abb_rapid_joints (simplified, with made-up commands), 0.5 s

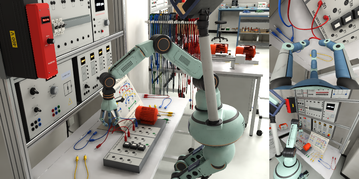R joints -40 36 80 -8 56 -73, 429 369 166, 0 0 -100, -45 89 0, 30, tips 0 -23 146, 20 12 147, -20 11 147. Torso joints 219. Base. Camera -183 1585 881, 33 -87 -36, -94 -34 -3
MoveAbsJ [-39.7,35.7,80.4,-7.6,56.2,-73.1], v10, fine, tool0;
g_MoveTo 30.3;
Set_thumb [0.0,-23.4,146.1];
Set_index [20.0,11.9,146.6];
Set_middle [-20.0,11.0,146.7];
Set_torso [219.0];
Set_base [0.0,0.0,0.0];

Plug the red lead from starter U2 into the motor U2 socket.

MoveAbsJ [-39.8,35.7,80.0,-7.5,56.7,-73.1], v10, fine, tool0;
g_MoveTo 31.0;
Set_thumb [0.0,-23.4,146.2];
Set_index [20.0,11.6,146.1];
Set_middle [-20.0,11.1,146.6];
Set_base [0.1,-0.1,0.0];
